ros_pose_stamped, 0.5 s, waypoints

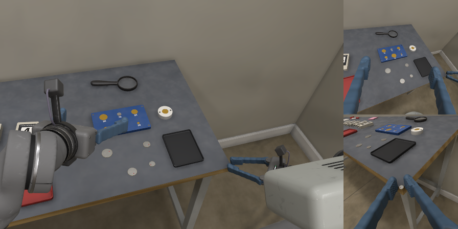R 432 -197 13, 67 64 -37, 69 -73 0, 14. L 452 235 344, 71 -42 -56, -49 -87 5, 124. Camera -3 270 854, 61 -30 -73, -34 -93 10
right_pose: {position: {x: 0.4318, y: -0.1965, z: 0.0130}, orientation: {x: -0.770, y: -0.306, z: -0.520, w: 0.207}}
right_gripper: {position: 0.0140}
left_pose: {position: {x: 0.4523, y: 0.2346, z: 0.3440}, orientation: {x: 0.858, y: -0.211, z: 0.448, w: 0.137}}
left_gripper: {position: 0.1240}

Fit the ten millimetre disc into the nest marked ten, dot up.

right_pose: {position: {x: 0.4317, y: -0.1966, z: 0.0135}, orientation: {x: -0.770, y: -0.306, z: -0.520, w: 0.206}}
right_gripper: {position: 0.0087}
